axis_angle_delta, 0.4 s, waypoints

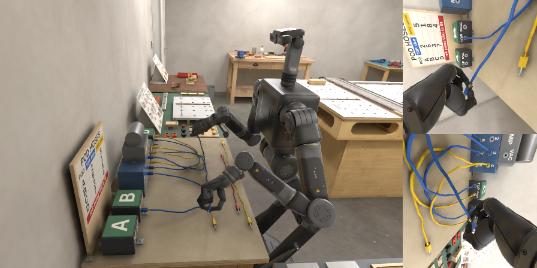R 360 -262 128, 22 -70 -68, 91 41 -12, 2, tips 19 34 105, 18 58 107, 7 45 63, -10 43 56, -22 41 51. L 361 380 130, 20 70 -68, -93 36 10, 2, tips 19 -35 105, 18 -58 108, 7 -45 62, -10 -43 56, -22 -42 51. Base. Camera 483 1093 784, -10 -90 -43, -99 9 5

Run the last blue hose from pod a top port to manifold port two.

right position: 7.4 9.3 0.2; rotation: -0.14 0.22 0.96 21.8; gripper: 0.0; thumb: 0.2 2.2 -1.4; index: 0.5 -2.1 -1.5; middle: 0.0 0.0 0.0; ring: 0.0 -0.1 0.0; little: 0.1 -0.1 0.0
left position: 7.8 1.3 -0.6; rotation: 0.10 0.18 -0.98 23.5; gripper: 0.0; thumb: 0.2 -2.2 -1.4; index: 0.5 2.2 -1.6; middle: 0.0 0.0 0.1; ring: 0.0 0.1 0.0; little: 0.0 0.0 0.0
base: 0.0 0.0 0.0
